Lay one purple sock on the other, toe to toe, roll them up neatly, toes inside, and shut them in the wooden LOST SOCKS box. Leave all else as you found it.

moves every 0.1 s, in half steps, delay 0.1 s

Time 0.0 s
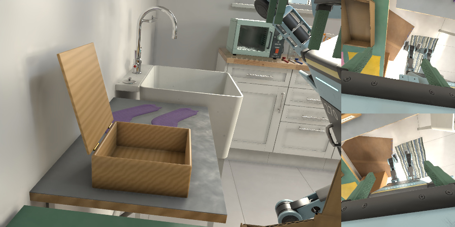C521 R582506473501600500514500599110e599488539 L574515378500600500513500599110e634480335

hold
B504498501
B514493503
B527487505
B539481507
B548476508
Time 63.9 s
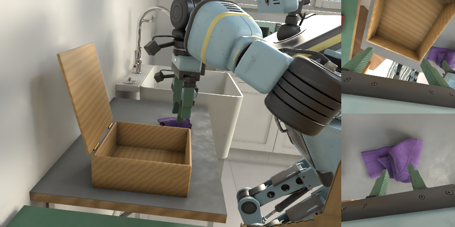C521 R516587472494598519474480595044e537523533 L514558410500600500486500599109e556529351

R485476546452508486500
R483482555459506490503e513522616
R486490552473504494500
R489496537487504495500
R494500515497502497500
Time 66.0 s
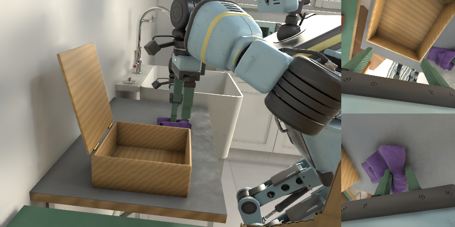C521 R514601485497589455506545589023e546546581 L514558410500600500486500599109e556528351

R500508498500500500490
R500504500502498500490
R502482509513494499493
R505458514527488498500
R504442499537482499500
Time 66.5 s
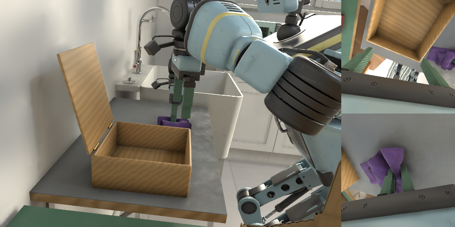C521 R514600486498590457504543590009e545545581 L514558410500600500486500599109e556529351

R506440477543480500500
R509454455543478502497
R509470438538480505500
R508488430534480506500e485460375
R508502430530480505500
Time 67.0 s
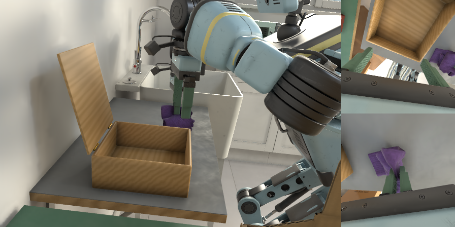C521 R516587478501600492487508599009e537529556 L514558410500600500486500599109e556528351

R508518432525482506500
R507530436521482507500
R505540452515482506500
R504542468510484502505
R502526482504490501500
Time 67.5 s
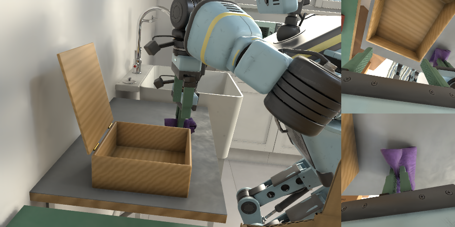C521 R518593461495599515470485594009e537528528 L514558410500600500486500599109e556529351

R502504490500496500518
R504488491494500499500
R505478487488502497510
R505464487488506497500
R506454491490510498511
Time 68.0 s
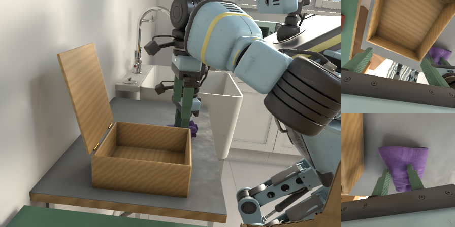C521 R519594457496599512466487593038e537529525 L514558410500600500486500599109e556529351

R502452511490516498500
R494456534488520497505
R487466553488518497500
R486478558491512496500
R488488551495508497500
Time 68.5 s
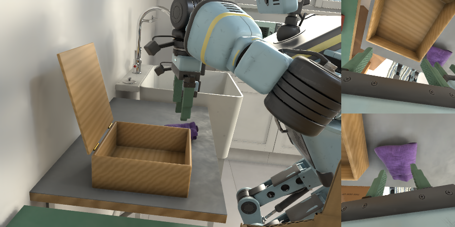C521 R518582462499600503479497598054e537525536 L514558410500600500486500599109e556529351

R491494539498506500500
R495498521
hold
hold
R500500500
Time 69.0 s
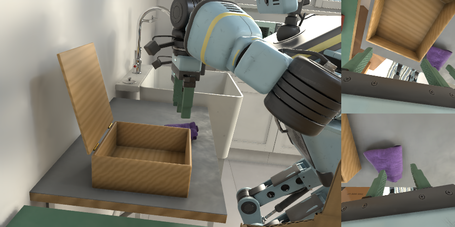C521 R516580471500600500484500599054e537524546 L514558410500600500486500599109e556529351

hold
hold
R481488510495508495500e503492513
R462472520488520489500e503496523
R447458522479532483500
R440450519475542477500
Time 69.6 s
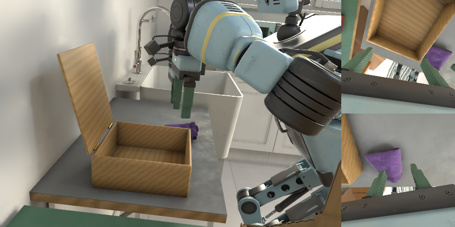C521 R512577473503600496491504599054e537524548 L514558410500600500486500599109e556529351

R439446512473546477500
R446448504473548477497
R449450498473548477497
R450452492473546477500 L501500502
R451452488473546477500 L504502517
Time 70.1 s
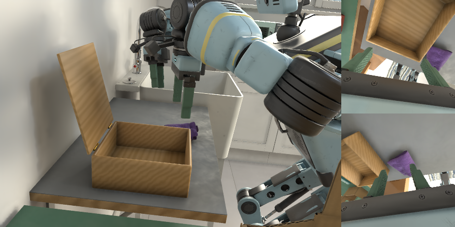C521 R497563475517593467536526590051e537526552 L514558410500600500486500599109e556529351

R452454485473548477500 L508502537
R453456483473548477500 L513504559
R453456481473546477497 L517504574
R454456479473546477500 L518508578e461486542
R456458477473546477500 L518510578502498500500e463486545
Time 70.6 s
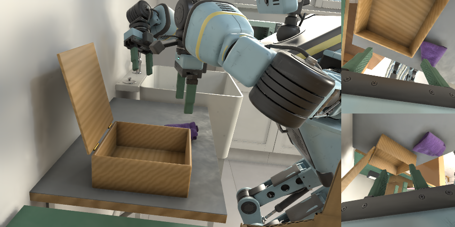C521 R484550471515576437576532556048e536528550 L517559422500600499486501599109e550528357

R457460475472548479500 L516514578e462492548
R455462475473548477500 L516518578e461496550
R453462474473546477500 L515522576e463498553
R454464470472546479497 L513526575e465500553
R456470469472548479500 L511532573e467504554
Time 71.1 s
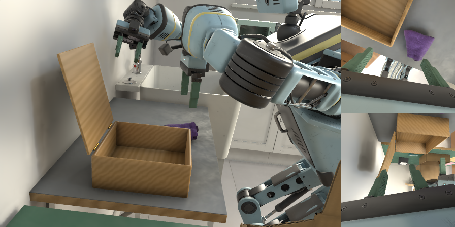C521 R471539464497556417597521510048e536529550 L521563443500600500485500599109e539525370

R456472467471548477500 L510538570
R455478463471548477500 L507548563500498500500
R456486459472546479500e500490492 L505552557
R466492463477536482500e501486486 L501546539
R476498472484526488500e499492485 L498536524
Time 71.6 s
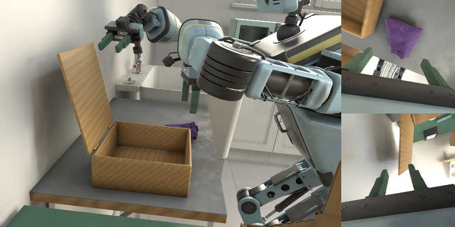C521 R459533454468537413593496464045e536529549 L523575461500600499484501599109e531529385

R488502483491514494500e500498492 L499520512
Re500500498
R500500500500502500500
hold
hold
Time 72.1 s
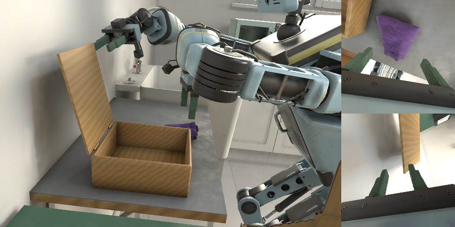C521 R456533450460533415588487453045e536528547 L523579465500600500484500599109e529531388

L495518497500498500500
L489536493500496500500
L489552493500494500500
L493558496
L497562497500496500500
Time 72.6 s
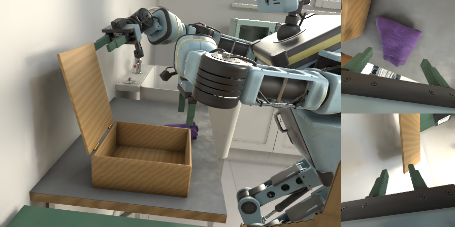C521 R456533450459533415587487453045e536527547 L522586464500600500481500598109e529535387

L498560500
L499548498500498500500
L500532500500498500460
L500518500500498500460e500502500
L500510500500500500460
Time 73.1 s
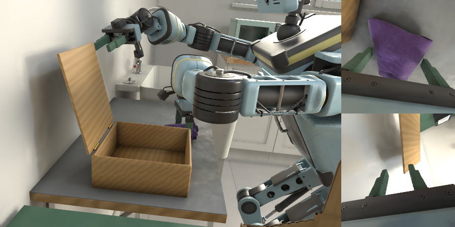C521 R456533450459533415587487453045e536527547 L521600463500600500479500598105e529543387

L500504500500500500490
L500506500500500500490
L500506500500500500490
L500506500500500500490
L500504500500500500490
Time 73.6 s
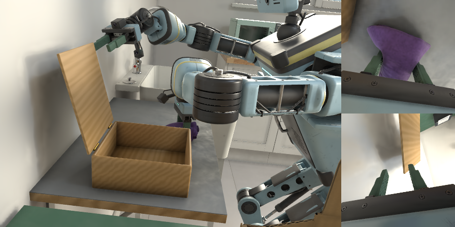C521 R456533450460533415587487453045e536527547 L521602463500600500478500598055e529543387

L500504500500500500490
L500504500500500500490
L500504500500500500490
L500504500500502500490
hold
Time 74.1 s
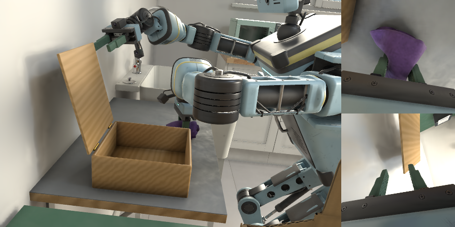C521 R456533450460533415588487453045e536527547 L521602463500600500478500598038e529543387

hold
L500480500
L500454500
L498426500502502500500
L497408495502504500497
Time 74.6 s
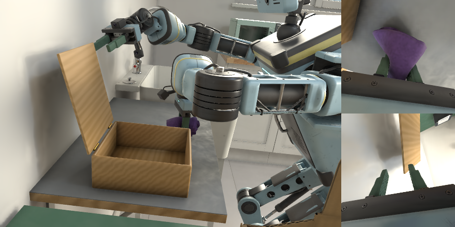C521 R456533450460533415587487453045e536527547 L521597463500600500479500598031e529540387

L493400488504504501496
L489404479504504499510
Re500500502 L482420465502506499500e518460469
L486456472502504500497
hold
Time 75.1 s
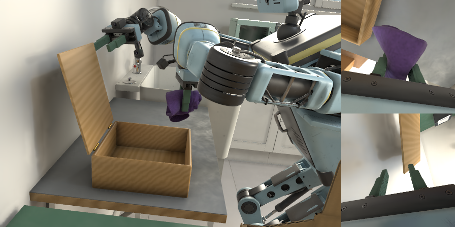C521 R456533450460533415587487453045e536527547 L519573459500600503484497599041e532529382

L500502500
hold
R500500500
hold
hold
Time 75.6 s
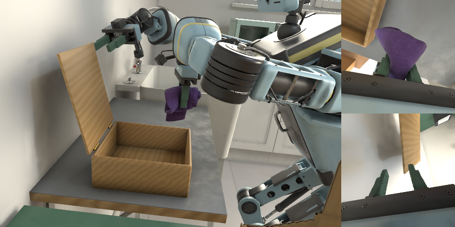C521 R456533450460533415587487453045e536528547 L518571457500600503484497599030e533528380

hold
hold
hold
hold
hold
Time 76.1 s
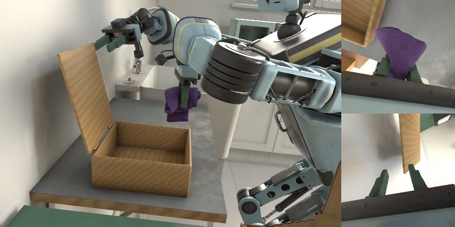C521 R456533450460533415587487453045e536528547 L518571457500600503484497599030e533528381

hold
hold
hold
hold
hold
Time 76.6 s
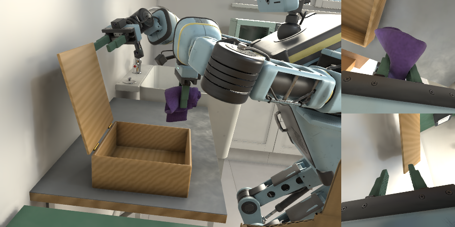C521 R456533450460533415587487453045e536528547 L518571457500600503484497599030e533528381

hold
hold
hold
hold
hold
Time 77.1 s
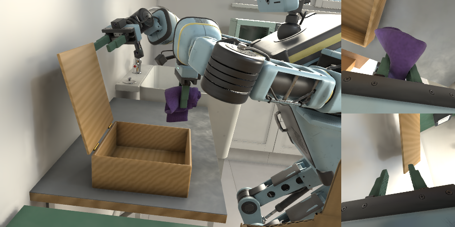C521 R456533450460533415587487453045e536528547 L518571457500600503484497599030e533528381

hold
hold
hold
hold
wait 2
L494488480502502500496
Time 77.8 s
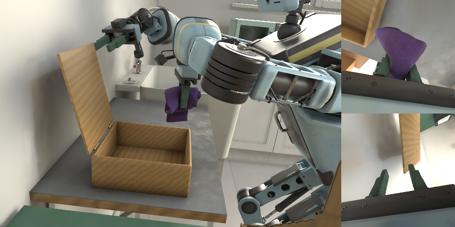C521 R456533450460533415587487453045e536528547 L518571457500600503484497599030e533528381

L487476460502504500500
L475474434502506500500
L464480419502506500500
L457486412504506501500
L455492411504506501500
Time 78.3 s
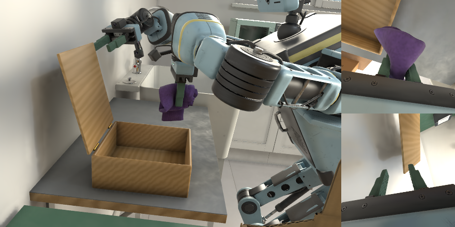C521 R456533450460533415587487453045e536528547 L513566444499600505488495599027e538529371

L453498411502506500500e536508453
L453502411502508500500e534504459
L455508411502508500500
L461518415502506500500
L471522431502506500500
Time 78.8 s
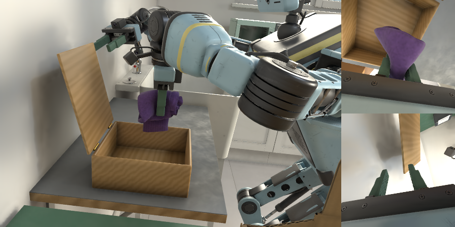C521 R456533450460533415587487453045e536527547 L500566420500600509494491599027e548531358

L482522455
L491514477
hold
hold
hold
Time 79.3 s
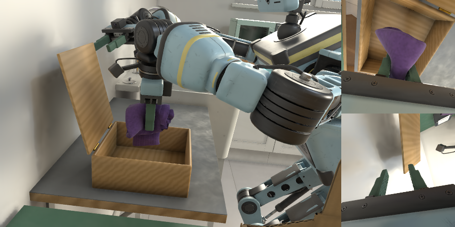C521 R456533450460533415587487453045e536528547 L496570410500599510497490599027e551534354

L500520500502502500500
L500542500504502501500
L500558502508502500500
L499564506510502500500
L499566512514502501500
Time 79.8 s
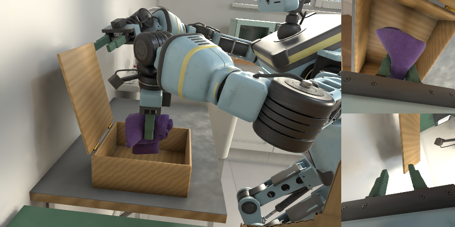C521 R456533450460533415587487453045e536527547 L495578410500599513498487599027e553538353

L500564518516502500500e508522494
L499558529516502500500
L499552537516504502500
L501540537514504501500
L501524529508502500504
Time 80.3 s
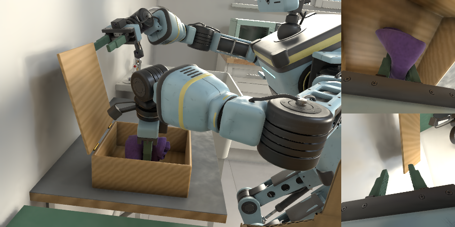C521 R456533450460533415587487453045e536527547 L495595416500596527500473596027e554545351

L500510508502500500500
L499502487496500501527
L498498475492500500500
L498496475490500500500
L498496483
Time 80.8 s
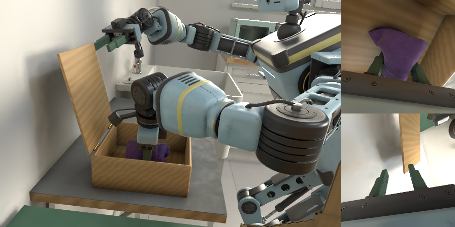C521 R456533450460533415587487453045e536527547 L495598417500596527501473596058e554546352

L499498494
L500500498498500500500
hold
hold
L500496492492500500526
